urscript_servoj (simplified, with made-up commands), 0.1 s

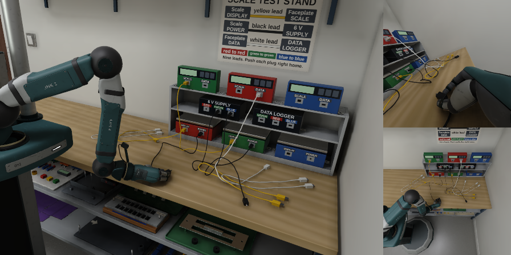R joints -41 60 130 -82 75, 420 360 11, 15 90 -41, 99 -17 1, 7, tips 16 30 125, 16 61 126, 6 43 72. Torso joints 638. Base. Camera 898 -455 584, -39 84 -37, 90 44 5
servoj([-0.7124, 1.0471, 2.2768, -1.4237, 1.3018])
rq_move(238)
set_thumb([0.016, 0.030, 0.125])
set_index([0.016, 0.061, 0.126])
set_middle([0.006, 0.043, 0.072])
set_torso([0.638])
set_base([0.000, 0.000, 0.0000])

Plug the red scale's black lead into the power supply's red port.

rq_move(255)
set_thumb([0.016, 0.038, 0.123])
set_index([0.017, 0.054, 0.123])
set_middle([0.006, 0.043, 0.069])
set_base([0.000, 0.000, 0.0006])
